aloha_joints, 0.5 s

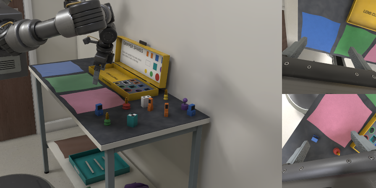R joints 129 62 -123 128 -63 26 20, 397 -313 970, -4 34 -94, 65 72 23, 110. L joints 139 30 -134 91 -74 40 140, 541 330 1093, 0 0 -100, 0 -100 0, 110. Torso joints 662. Base. Camera -215 -1605 1436, 50 78 -36, 85 -53 2
[2.421, 0.521, -2.342, 1.590, -1.298, 0.705, 2.451, 1.00, 2.259, 1.079, -2.141, 2.242, -1.104, 0.455, 0.342, 1.00, 0.662, 0.000, 0.000, 0.000]

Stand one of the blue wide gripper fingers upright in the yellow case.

[2.420, 0.521, -2.343, 1.590, -1.298, 0.705, 2.450, 1.00, 2.204, 1.199, -2.095, 2.275, -1.184, 0.412, 0.814, 1.00, 0.662, 0.000, 0.000, 0.000]
